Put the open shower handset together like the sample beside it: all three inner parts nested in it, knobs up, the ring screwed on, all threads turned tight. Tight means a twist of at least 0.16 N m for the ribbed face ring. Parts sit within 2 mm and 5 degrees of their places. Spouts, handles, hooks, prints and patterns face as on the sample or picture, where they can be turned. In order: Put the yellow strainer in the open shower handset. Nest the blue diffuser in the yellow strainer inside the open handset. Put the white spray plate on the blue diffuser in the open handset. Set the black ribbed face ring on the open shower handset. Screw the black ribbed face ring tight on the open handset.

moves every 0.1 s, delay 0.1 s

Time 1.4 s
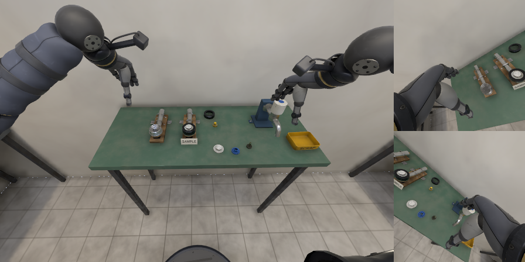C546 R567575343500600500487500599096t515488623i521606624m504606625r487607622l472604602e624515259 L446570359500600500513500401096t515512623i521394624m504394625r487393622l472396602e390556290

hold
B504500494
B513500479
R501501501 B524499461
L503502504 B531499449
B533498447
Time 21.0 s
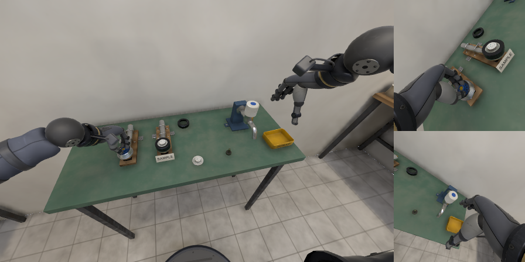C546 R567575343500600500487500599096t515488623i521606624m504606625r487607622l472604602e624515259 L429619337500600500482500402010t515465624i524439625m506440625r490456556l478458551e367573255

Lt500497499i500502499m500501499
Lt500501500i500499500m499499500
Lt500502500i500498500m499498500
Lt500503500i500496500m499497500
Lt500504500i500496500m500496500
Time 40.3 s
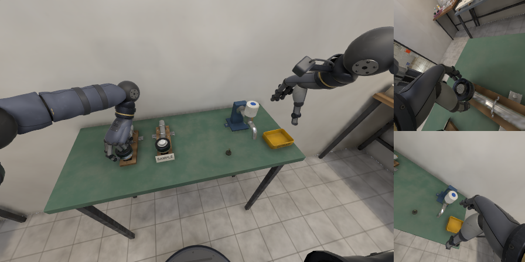C546 R567575343500600500487500599096t515488623i521606624m504606625r487607622l472604602e624515259 L428620337500600500539500592066t515494624i524413625m506413625r490460562l478460555e400552297

L499500500500457500500r500500502l500500502e489507493
L499500499500450500500
L500499499500447500500r500501501e476504482
L500499499500446500500
Re499499500 L500500500500447499500e469500472
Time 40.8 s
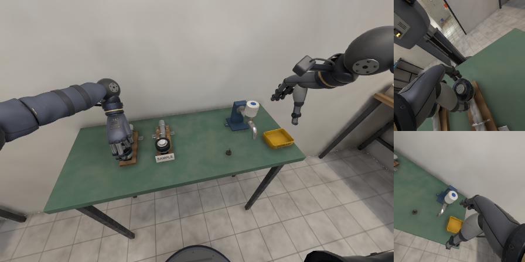C546 R567575343500600500487500599096t515488623i521606624m504606625r487607622l472604602e624515259 L429620337500600500461500592066t515494624i524413625m506413625r490459565l478461559e393556292

L500500500500447499500
L500499500500446500500e467498463
L500499499500446500500
L500499499501447500500e472493459
L500499500501449500500
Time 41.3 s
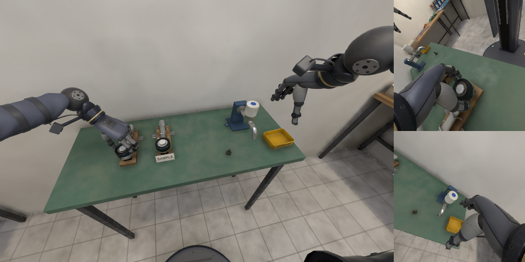C546 R567575343500600500487500599096t515488623i521606624m504606625r487607622l472604602e624515259 L429620337499600499401499516066t515494624i524413625m506413625r490460566l478461559e376555275

L501500500501454499500e484486469
L501500500501458500500
L501500500500463500500
L501500500500468499500
L500500499500470499500
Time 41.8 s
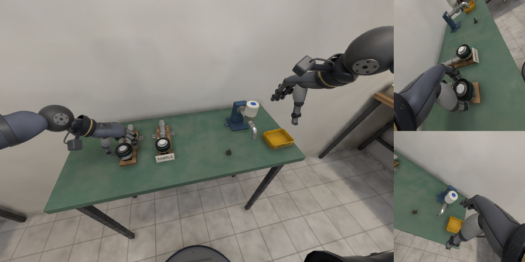C546 R567575343500600500487500599096t515488623i521606624m504606625r487607622l472604602e624515259 L429620338499600500423499437066t515494624i524413625m506413625r490460566l478461559e369548260

L500500499500470500500e498501495
L500500500500468500500
L499500501500466500500
L500499501500465500500
L500499501500460500500
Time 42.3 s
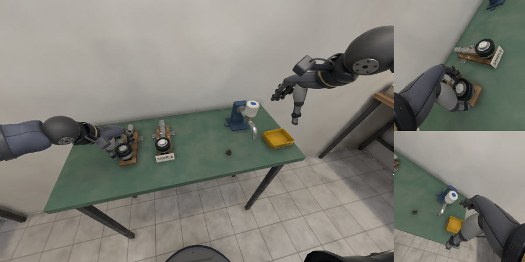C546 R567575343500600500487500599096t515488623i521606624m504606625r487607622l472604602e624515259 L429620337500600500471500404066t515494624i524413625m506413625r490460566l478461559e368547259

L500500501500454500500
L500500501500450500500
L500500501500447500500e526498542
L500500500499446501500
L500500500499447501500t500498500i499503500m500503500e533501541
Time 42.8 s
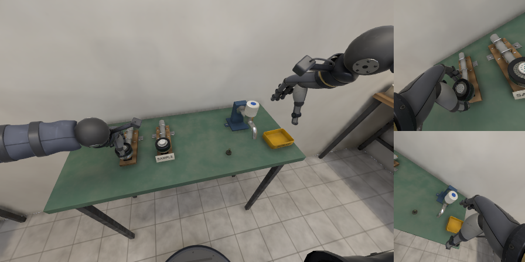C546 R567575343500600500487500599096t515488623i521606624m504606625r487607622l472604602e624514259 L429619338501600501554500416066t515494624i524413625m506413625r490460566l478461559e376549274

L500500499499454500500t500495500i499506500m500505500
L500500499499464500500m500505500
L500501499499480500500t500496500i500505500m500505500
Lt500496500i500505500m500505500
Lt500499500i500501500m500501500
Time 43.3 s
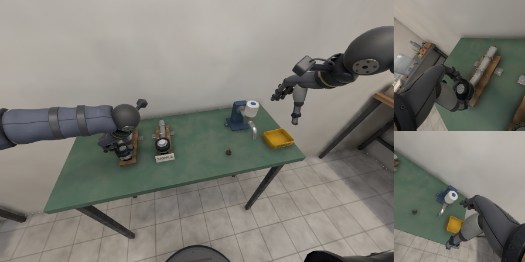C546 R567575343500600500487500599096t515488623i521606624m504606625r487607622l472604602e624515259 L428619338500600501596500473057t515490624i523418625m506418625r490460566l478461559e388551288

L500500499499502500500t501488499i499505500m500505499r500500499l501500499
L500500500500504500500t501478497i499510499m500510497r500500497l501500497
L500500500500506500500t502474496i499513499m500513497
L500500500500513500500t501475496r500500497
L500500500500523500500t501473495i499515498m500514497r500500497l500500498e489494488
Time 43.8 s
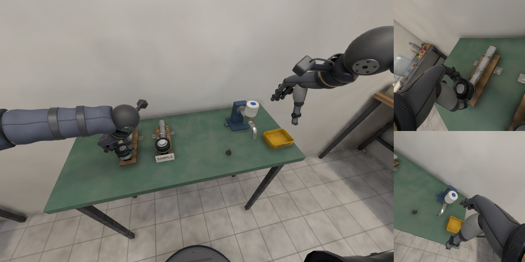C546 R567575343500600500487500599096t515488623i521606624m504606625r487607622l472604602e624515259 L428619338500600500595500468053t515488624i524419625m506419625r490460563l479460557e387551287

L500500500500536500500l500500498
L500500500500547500500r500500497l500499498e472495467
L500500500501551500500
L500500500501552500500r500499497l500499498
L500500500500552500500e476500460
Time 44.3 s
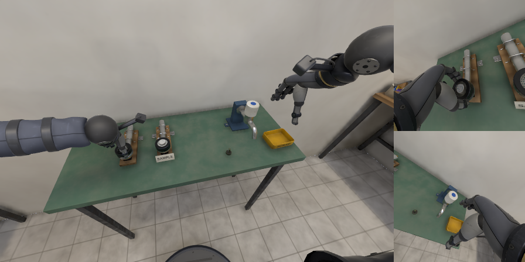C546 R567574343500600500487500599096t515488623i521606624m504606625r487607622l472604602e624515259 L428619338500600500552500414053t515488624i524420625m506420625r490460559l479460554e376549274

L501500500500551500500
L501500500500545499500r500499499l500499498e490493477
L500500500500537499500
L500499500501532500500
L501499500501531500500t502473495r499499499
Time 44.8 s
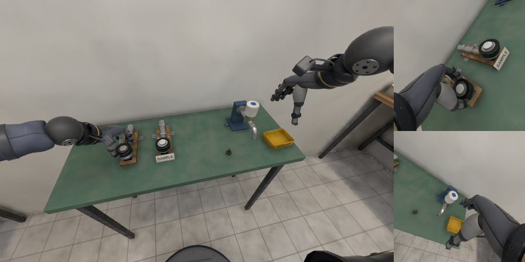C546 R567575343500600500487500599096t515488623i521606624m504606625r487607622l472604602e624515259 L429620338500600499468499405053t515488624i524420625m506420625r490459557l478458551e368547259

L501500500500531500500e502497504
L500500501500530500500
L500499501501530500500
L501499500501535500500
L501500500500540500500
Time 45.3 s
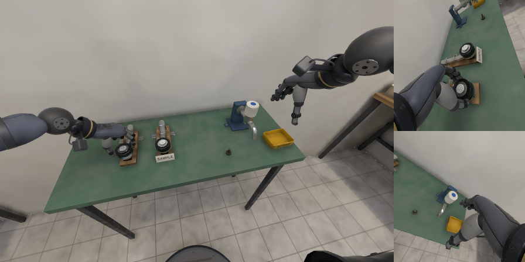C546 R567575343500600500487500599096t515488623i521606624m504606625r487607622l472604602e624515259 L429620338499600500422499437053t516488624i524420625m506420625r490458556l478458551e368548260

L501500500500544499500e513511527
L501500499500549499500
L501500499500552500500e524507538
L501500499500553500500
L501500499500554500500e532501538
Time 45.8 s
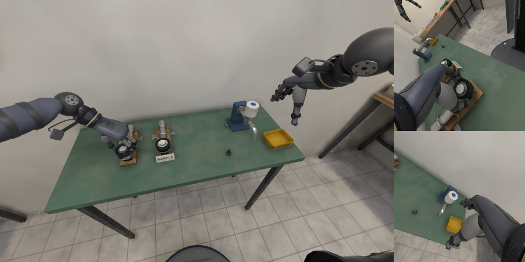C546 R567575343500600500487500599096t515488623i521606624m504606625r487607622l472604602e624515259 L429620338500600500401500517053t516488625i524420625m506420625r490458556l478458551e376555275

L501500499500554501500
L501500499500553501500
L500500499499553501500e531499526
L500500498500554501500
L500500499500554501500t499473495r500499500e523493516
